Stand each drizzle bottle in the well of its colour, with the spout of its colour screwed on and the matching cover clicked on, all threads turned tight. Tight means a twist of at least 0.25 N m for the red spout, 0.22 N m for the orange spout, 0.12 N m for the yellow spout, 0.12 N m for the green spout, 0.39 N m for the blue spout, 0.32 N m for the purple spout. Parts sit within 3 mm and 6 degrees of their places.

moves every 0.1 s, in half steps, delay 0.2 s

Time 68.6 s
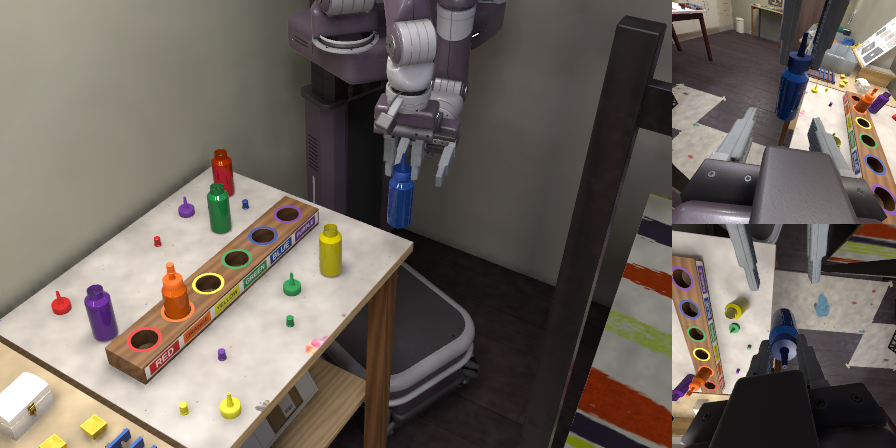C538 R535684520500600500598500482032e522575562 L541698535468526409406499533068e561614591

R525496563500474500500
R520498559500482500500
R515498544501488498500
R511498528501494498500
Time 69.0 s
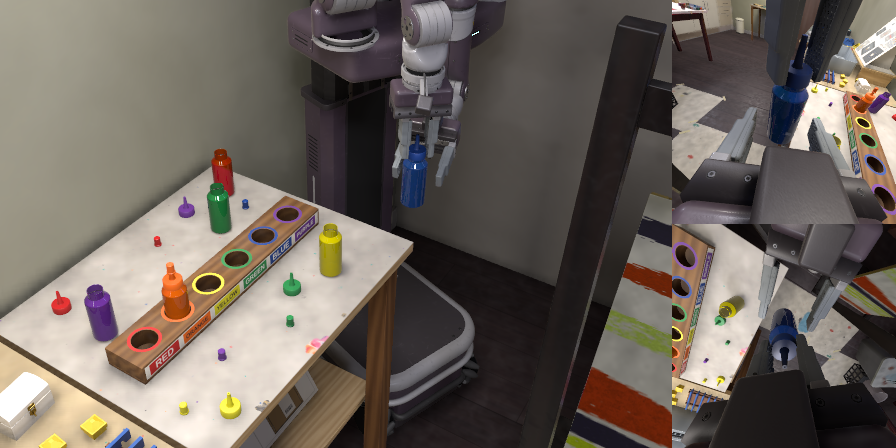C538 R541683533500600499599500515032e524570570 L541698535468526409406499533068e561614591

R504498514
hold
hold
L502498504498500499466
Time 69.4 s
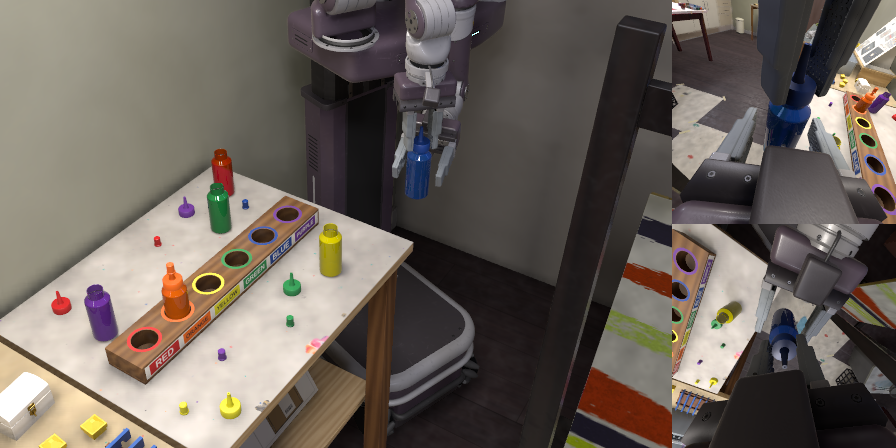C538 R543683538500600500598500520032e525569574 L541698535468526409406499533068e561614591

hold
L500498503500500500500
hold
R500498503500508500500
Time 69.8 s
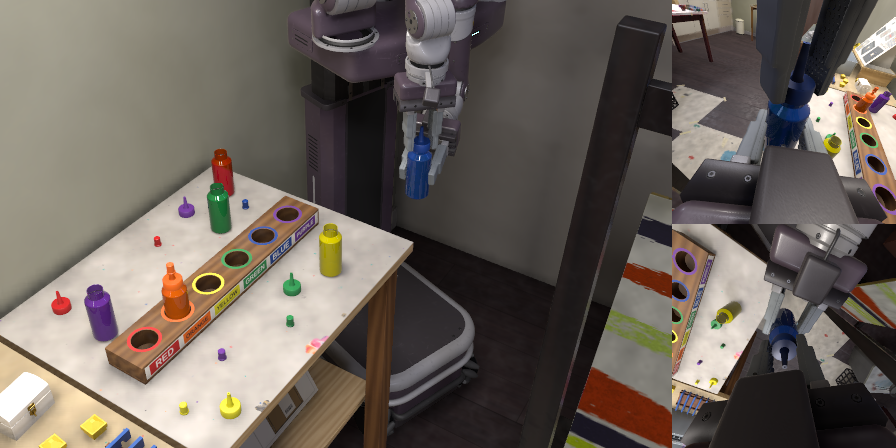C538 R543683537501600500598499520032e525569574 L541698535468526409406500533042e561614591

R500498503500546500500
R502498504500586500500 L500498503500500500490
R502498504500602500500
R500498503500606500500
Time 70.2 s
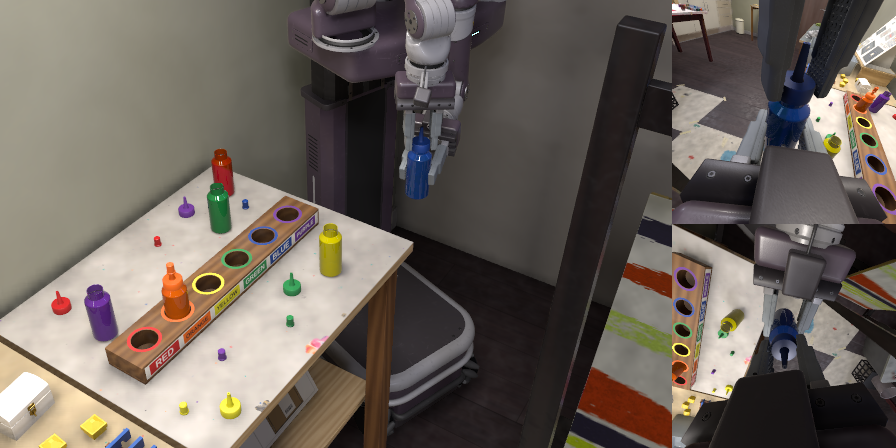C538 R543683537501600500600499495032e525569573 L541698535468526409406500534042e561614591

R500498503500608500500
R500498503500608500500
R500498503500606500500
R500498503500606500500
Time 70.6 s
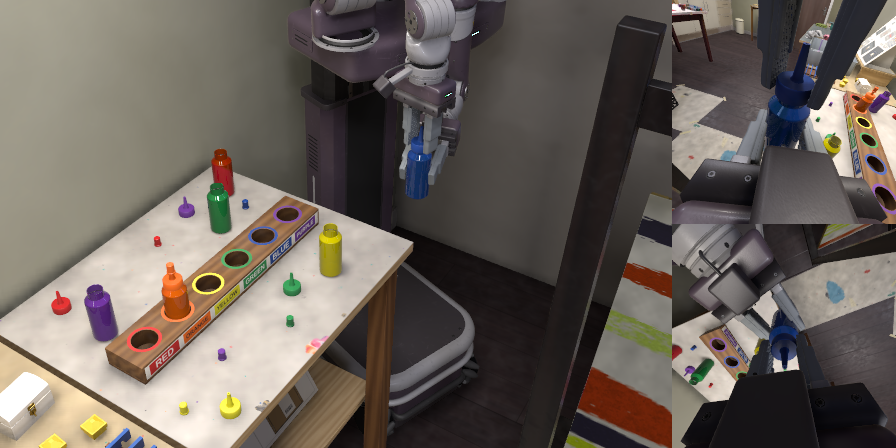C538 R543683537500600500565500424032e525569573 L541698535468526409406500534042e561614591

R502498501500606500500
R502498501500602500500
R500498503500578500500
R500498503500550500500
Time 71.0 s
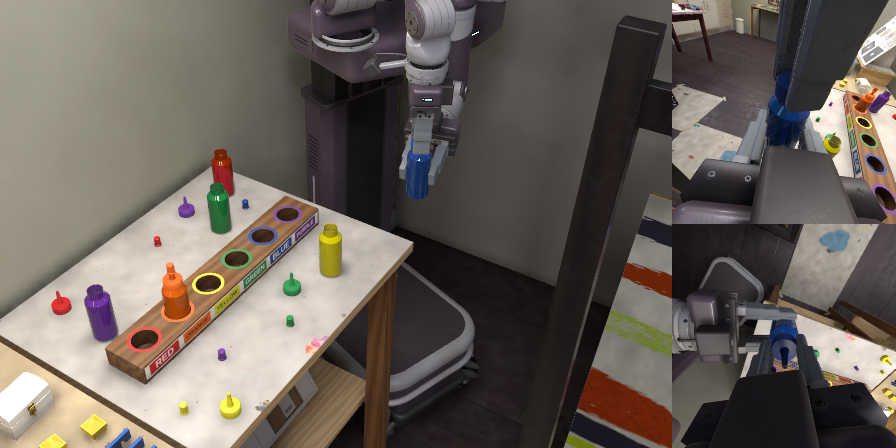C538 R543683537500600501489501401032e525569573 L541698535468526409406500533042e561614591

R500498503500538500500
R500498503500536500500
R500498503500534500500
R500498503499540502500
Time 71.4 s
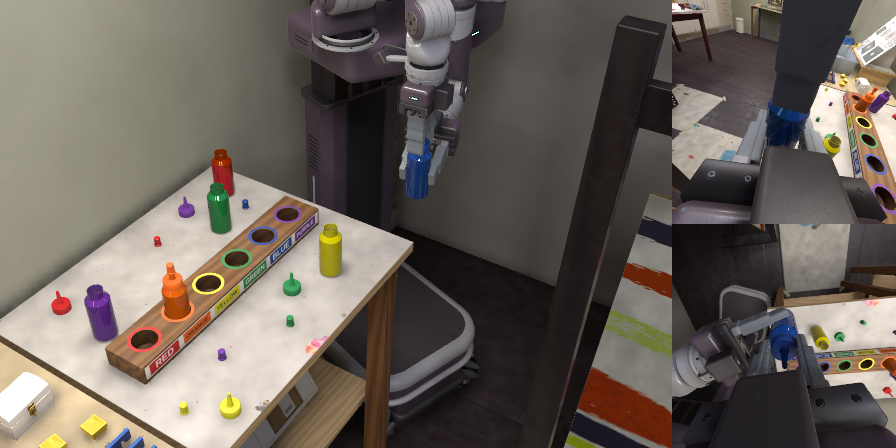C538 R543683537500600501451501413032e525569573 L541698535468526409406500534042e561614591

R500498503499566502500
R500498503498592499500
R500498503498604499500
R500498503500606500500
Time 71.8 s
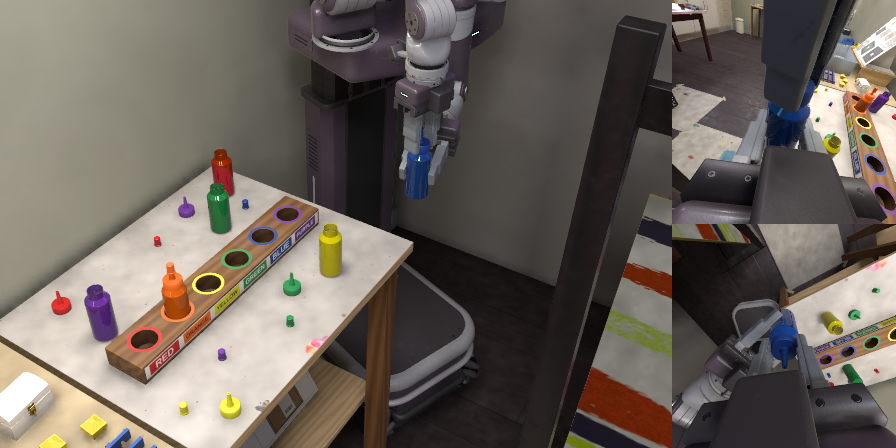C538 R543683537500600501419500441032e525569573 L541698535467526409406500534042e561614591

R500498503500608500500
R500498503499608502500
R500498503499608502500
R500498503500606500500
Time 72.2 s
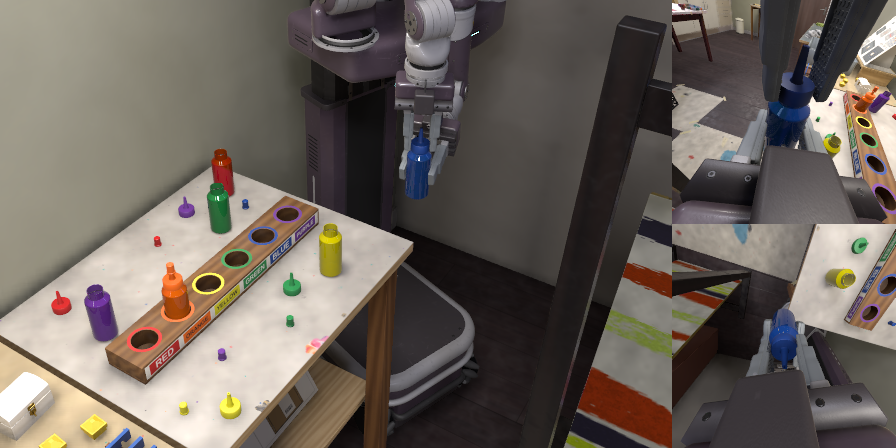C538 R543683538500600501404500529032e525569573 L541698535467526409406500534042e561614591

R500498503500608500500
R500498503499608502500
R500498503499606502500
R500498503500606500500
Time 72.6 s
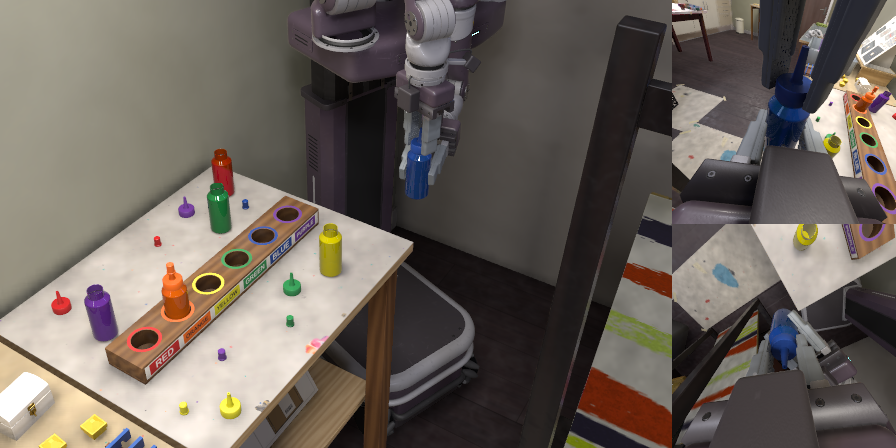C538 R543683537500600501447500585032e525569573 L541698535468526409406500534042e561614591

R500498503500608500500
R500498503499606502500
R500498503499608502500
R500498503499600502500
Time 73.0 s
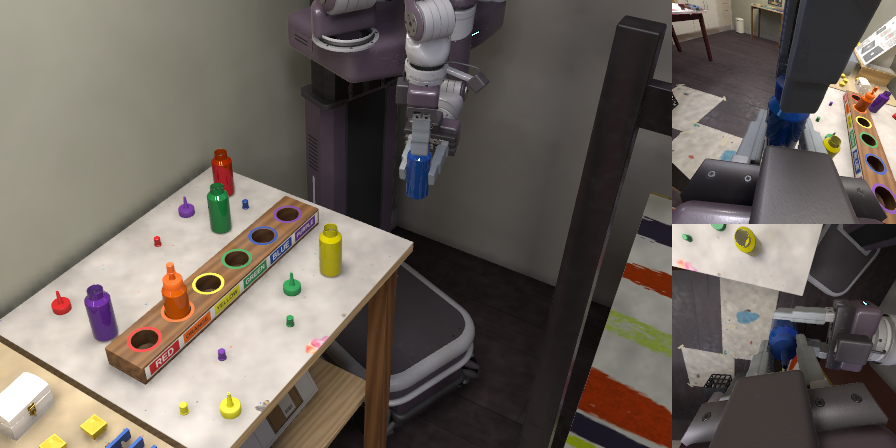C538 R543683537501600501526499596032e525569573 L541698535468526409406500534042e561614591

R499498504499562502500
hold
hold
hold
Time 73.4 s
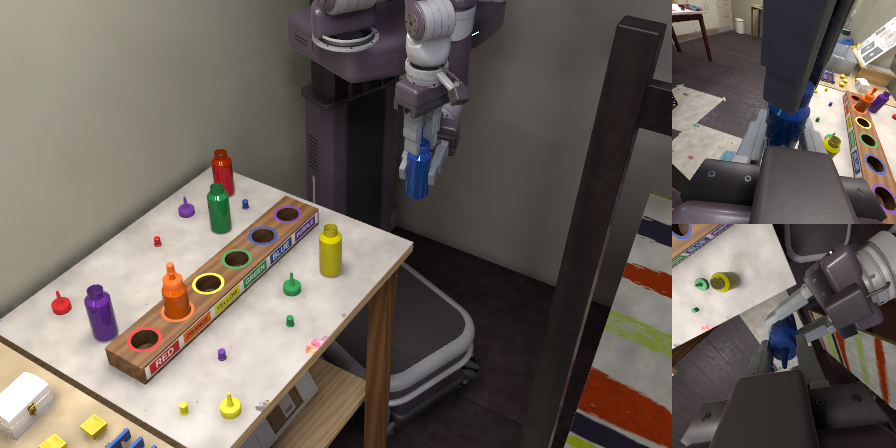C538 R543684538500600500575500566032e525569573 L541698535467525409406500534042e561614591

R500498503500500500512
hold
hold
hold
R500498503500478500500
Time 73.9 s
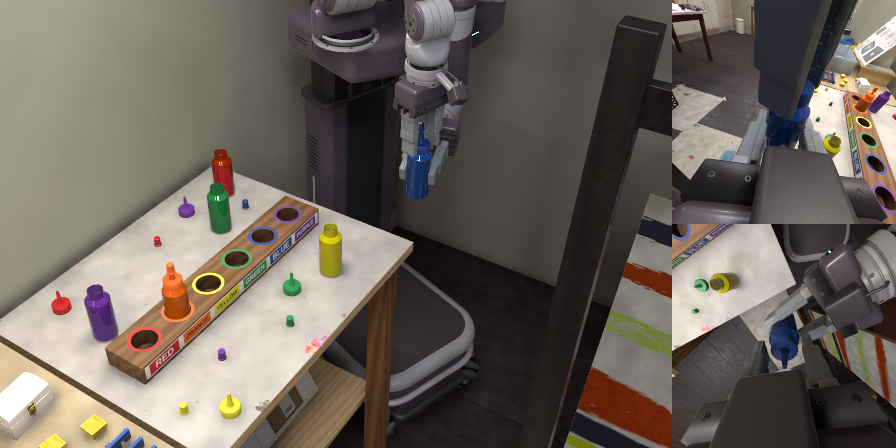C538 R543684538501600500575499566044e525569573 L541698535468526409406500534042e561614591

R500498503500440500500
R500498503500412500500
R500498503500404500500
R500498503500406500500
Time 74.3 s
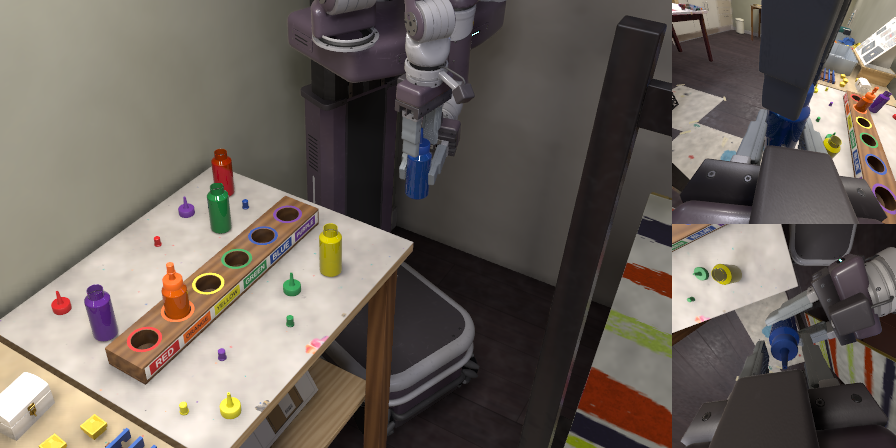C538 R543684538500600500559499580044e525569573 L541698535468526409406500533042e561614591

R500498503500404500500
R500498503500404500500
R500498503500404500500
R500498503500404500500
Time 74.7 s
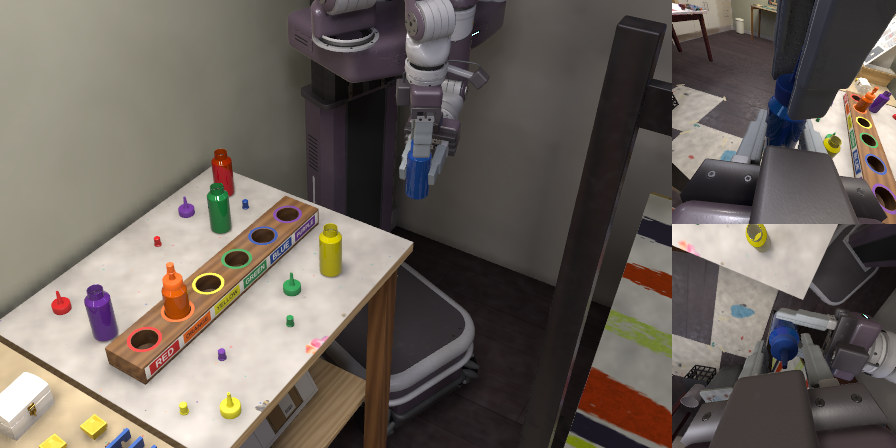C538 R543684537500600500491500600044e525569573 L541698535468526409406500534042e561614591

R502498501500404500500
R502498501500404500500
R500498503500404500500
R500498503500406500500
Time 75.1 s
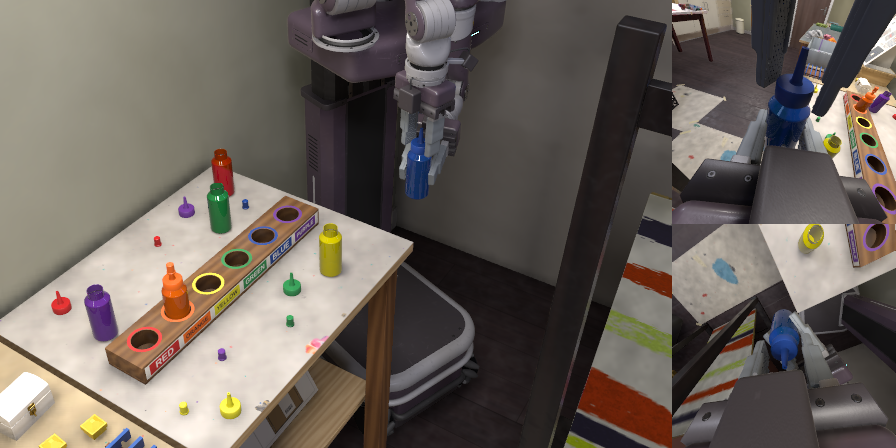C538 R543684537500600500426500567044e525569573 L541698535468526409406500534042e561614591

R500498503500404500500
R502498504500404500500
R502498504500406500500
R500498503500426500500
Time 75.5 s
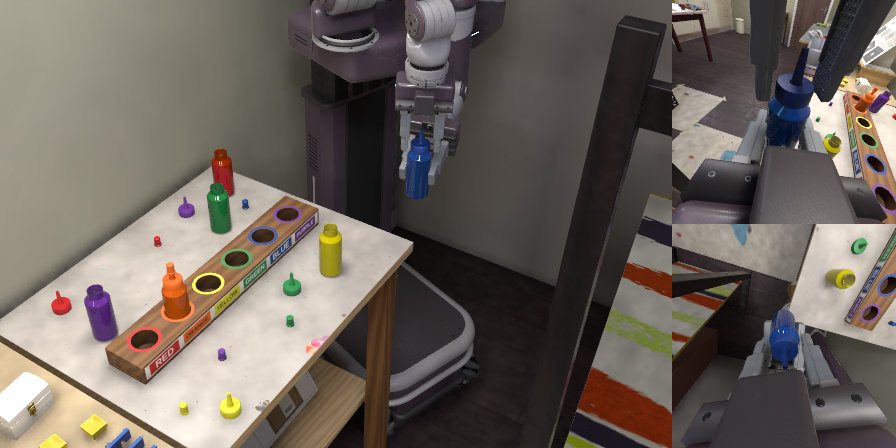C538 R543684537500600500400500491044e525569573 L541698535468526409406500534042e561614591

R500498503500466500500
hold
hold
R500498503500500500460
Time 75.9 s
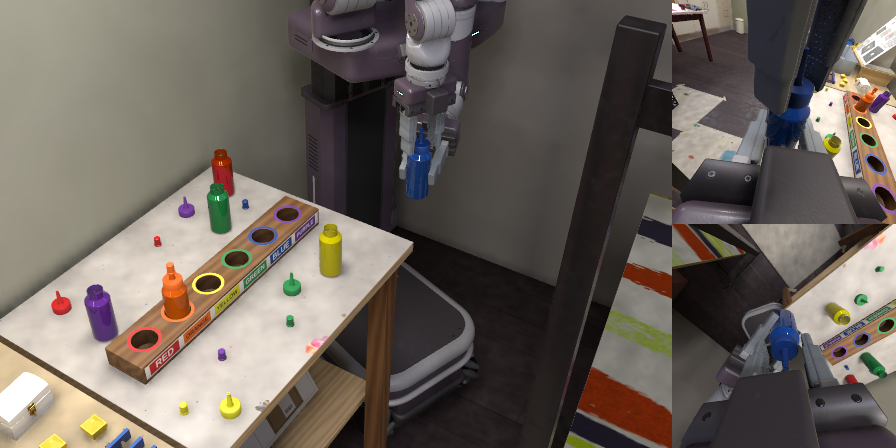C538 R543683537500600500413501450044e525569573 L541698535468526409406500534042e561614591

R500498503500500500460
R500498503500500500467
hold
R500498503500518500500
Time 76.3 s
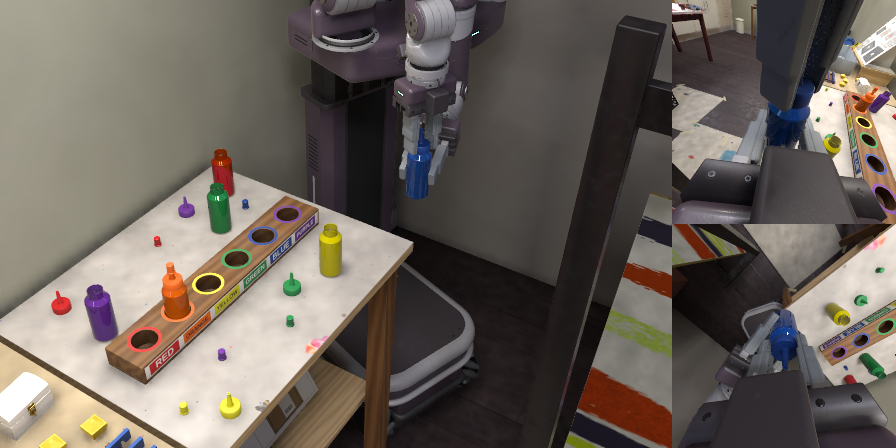C538 R543683537501600500413501450032e525569573 L541698535468526409406500534042e561614591

R500498503499550502500
R500498503499570502500
R500498503500576500500
R500500503500576500500
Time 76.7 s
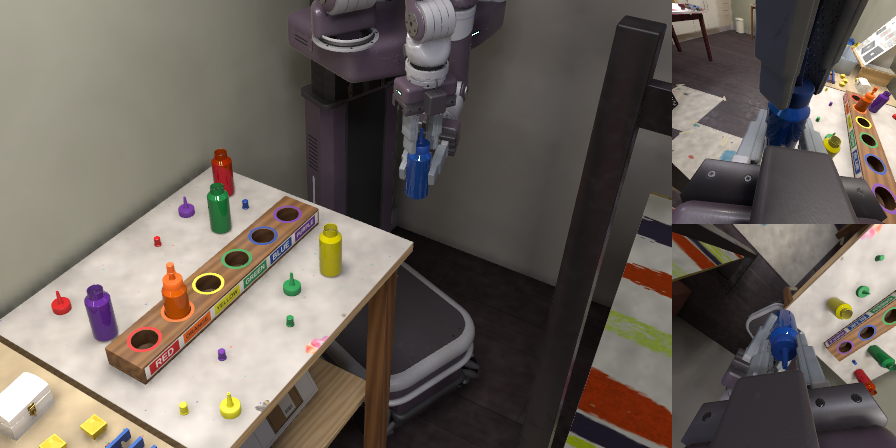C538 R543683537500600500406500466032e525569573 L541698535468526409406500534042e561614591

R500498503500572500500
R502498504500570500500
R502498504500570500500
R502498504498572499500
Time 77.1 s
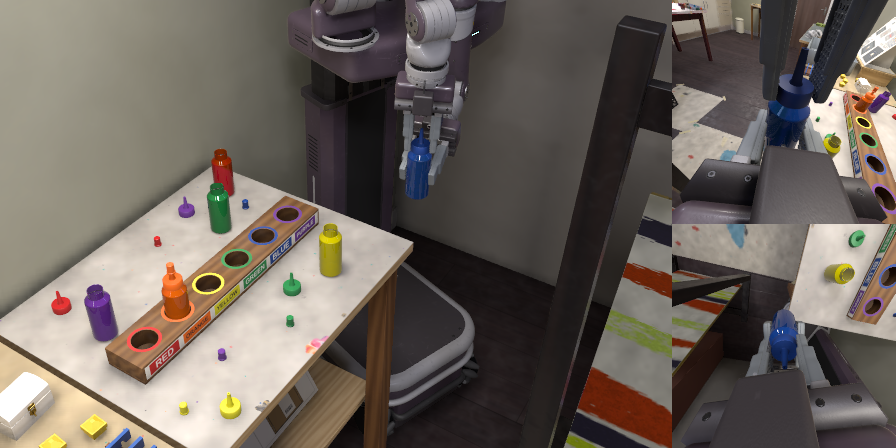C538 R543684537500600501403500523032e525569573 L541698535468526409406500534042e561614591

R500498503498572499500
R500500503500570500500
R502500504500570500500
R502498504500572500500
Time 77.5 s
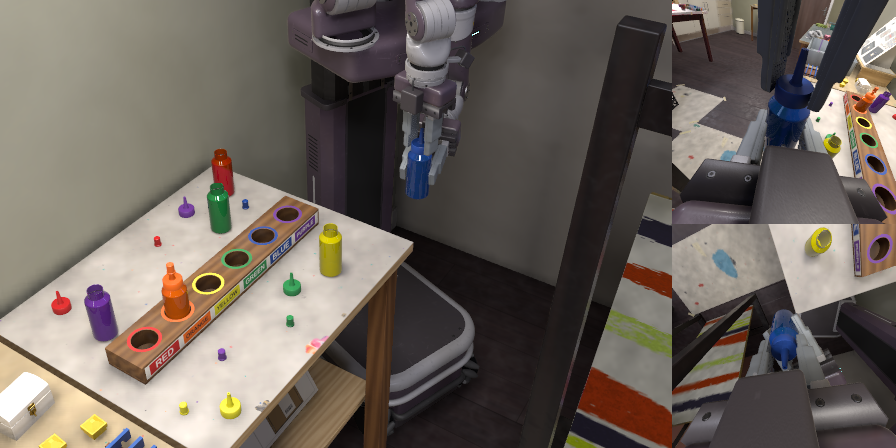C538 R543684537500600500429500570032e525569573 L541698535468526409406500534042e561614591

R502498504500572500500
R502498504498572499500
R503498503498570499500
R502500501500570500500
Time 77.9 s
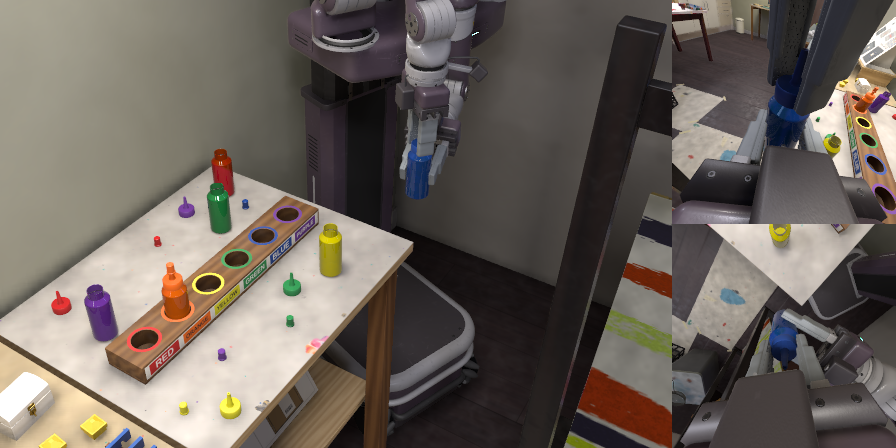C538 R543684537500600501476499597032e525569573 L541698535468526409406500533042e561614591

R502500501500572500500
R500498503500488500500 L500498503
hold
L499498504500502500500
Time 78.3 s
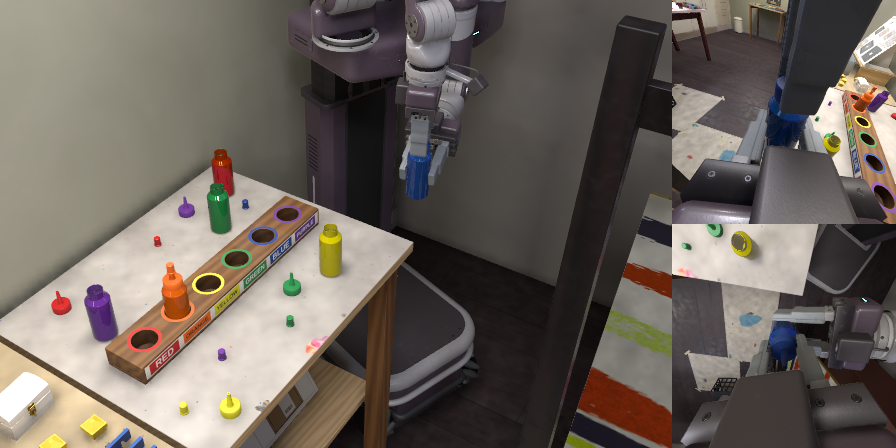C538 R543684538500600501528499596033e525570572 L541699535466526410406499535042e562614591

hold
hold
R502498504500514500500
R500498503500530500500
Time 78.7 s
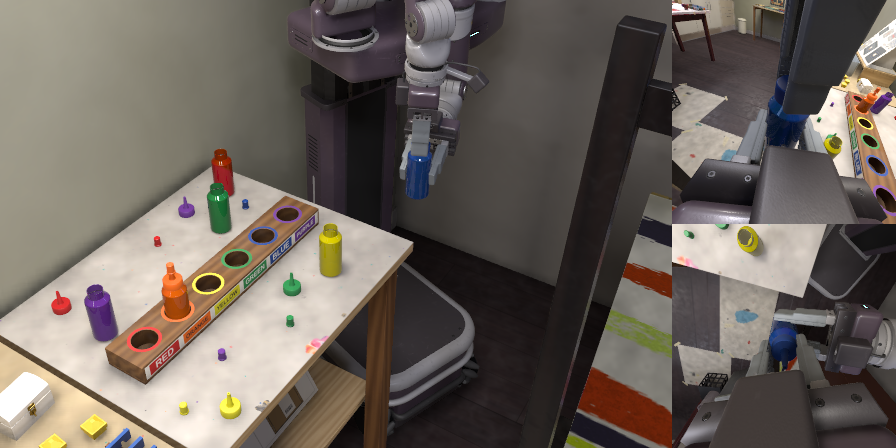C538 R543684538500600501512499599032e525570572 L542698535469526409405500532042e561614591

R503498503500526500500
hold
L500498503
R500498503
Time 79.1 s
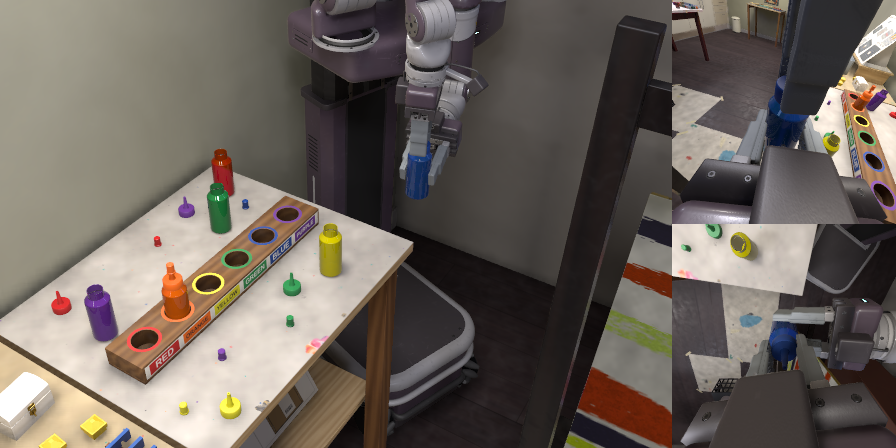C538 R543684538500600501524499597032e525570572 L541699535465526410407499536042e563614590

L500498503500496500526
hold
hold
hold
R499498502
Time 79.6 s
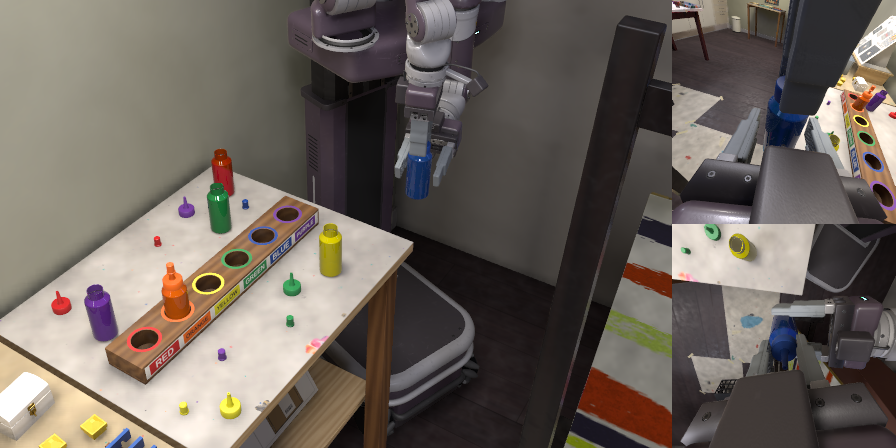C538 R543684538500600501526499597032e525570572 L541699535466526410406499535068e562614591

R497498495498502499500
R494498482498506499500
R489498464499510502500
R480498452499514502500
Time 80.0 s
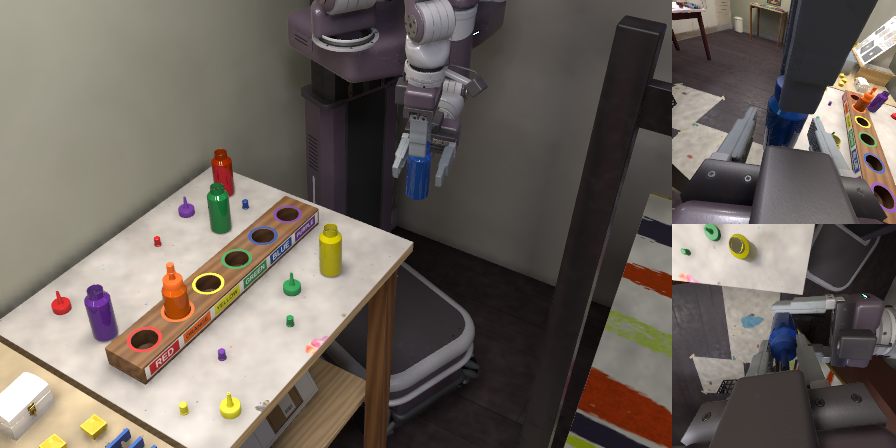C538 R543684537500600501527499596032e525570572 L541699535467526409406499534068e562614591

R467500446500518500500
R452502451499524502500
R423510482499530502500
R401514518497536500500
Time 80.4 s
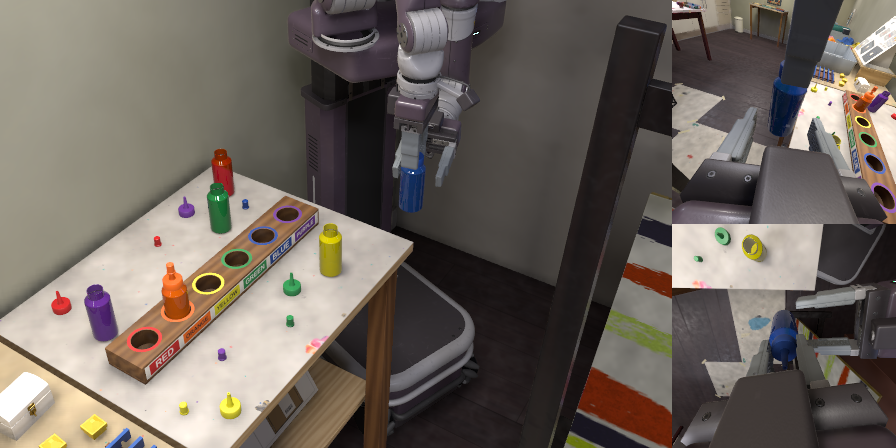C538 R537684525501600501539498592032e522573564 L541699535467526409406499534068e562614591

R391516539497540500500
R390518546499542502500
R392520547500544503500 L500494503
R393520546500546503500 L502492501
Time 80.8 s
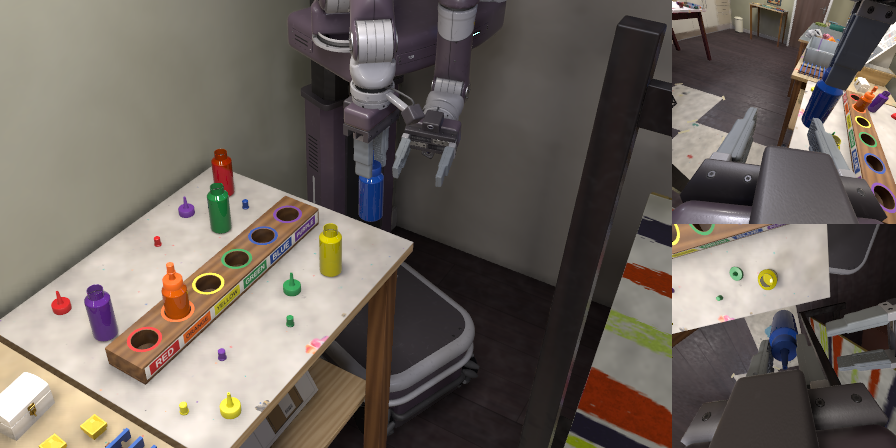C538 R518688526502600500560499580032e513572565 L541699535467526409406499534068e562614591

R394518544500548503500
R392522547500550503500 L500498503498500499500
R396532545500548503500 L500498503
R404544542500546503500
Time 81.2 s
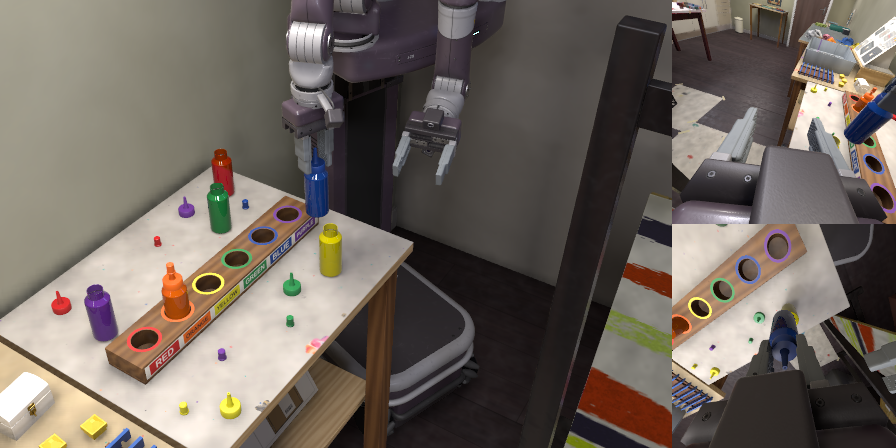C538 R491693536502600499587499550032e497574567 L541698535467526409406500534068e562613591

R425562533500536503500
R454574524500522503500
R478558513500512503500
R495532506
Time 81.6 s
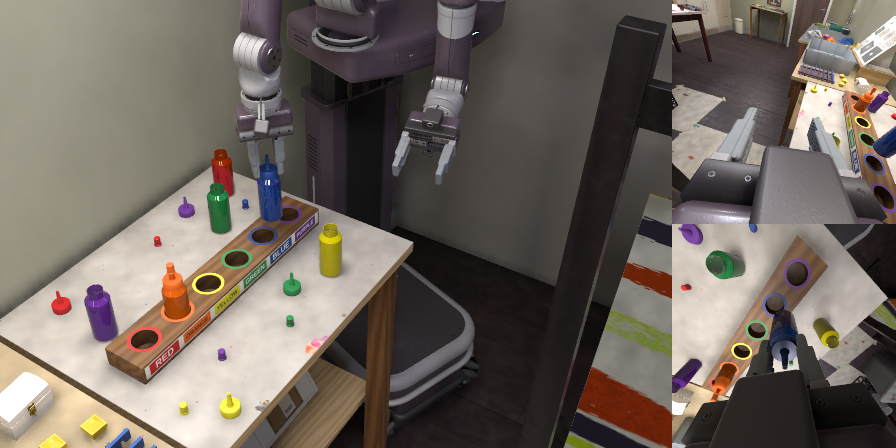C538 R472705543502600499598498522032e482584563 L541698535467526409406500534068e562613591

R502512504
R502502504
hold
hold
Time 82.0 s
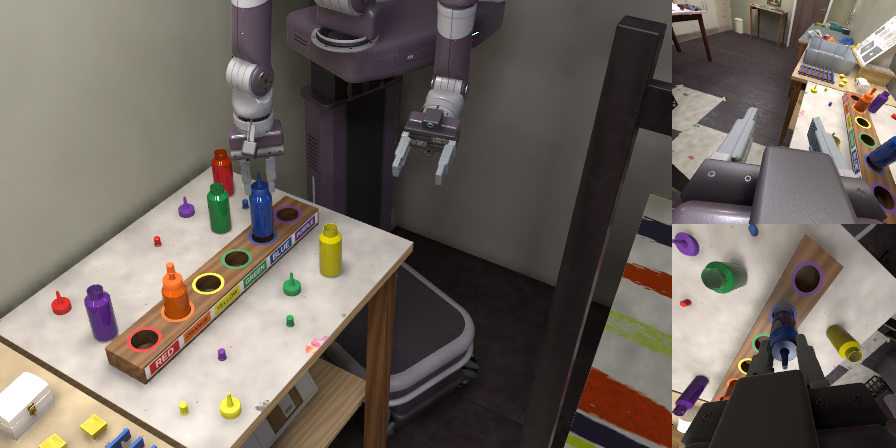C538 R470712544501600499598500519032e480587560 L541698535467526409406500534068e562613591

hold
hold
R502498501
R503498500
hold
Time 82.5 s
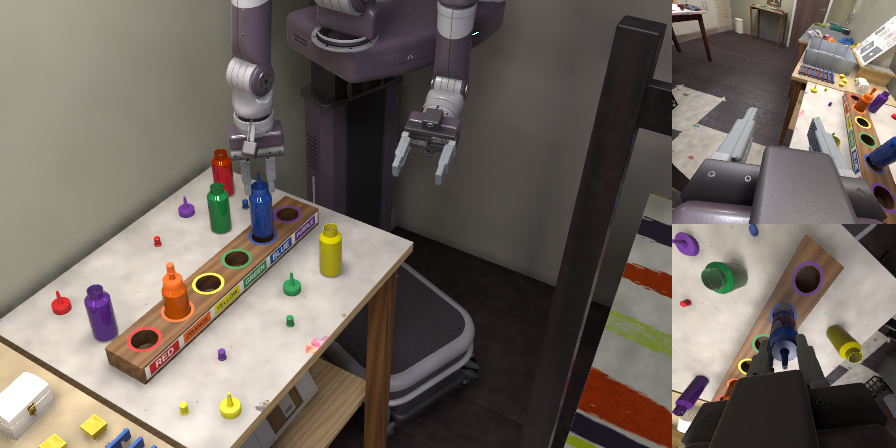C538 R470712544501600499598500519032e480588560 L541698535467526409406500534068e562613591

hold
hold
R499504504
R499508507
R499510507
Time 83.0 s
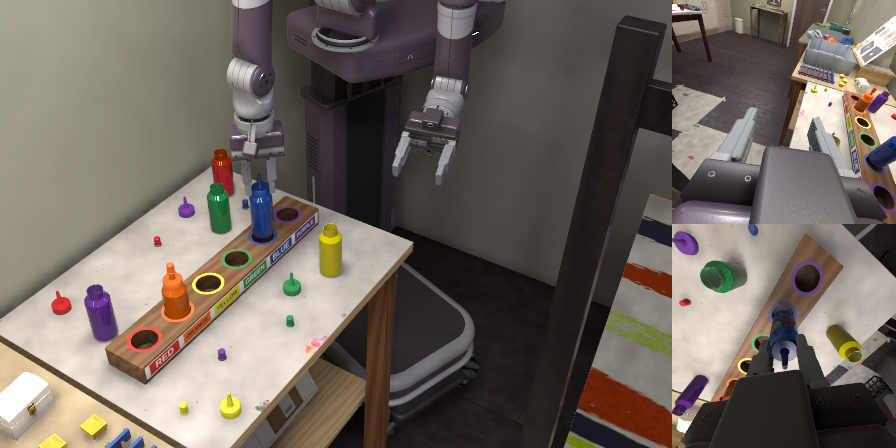C538 R470712544501600499598500519032e480588560 L541698535467526409406500534068e562613591

R499510504
R500512503
R502514504
hold
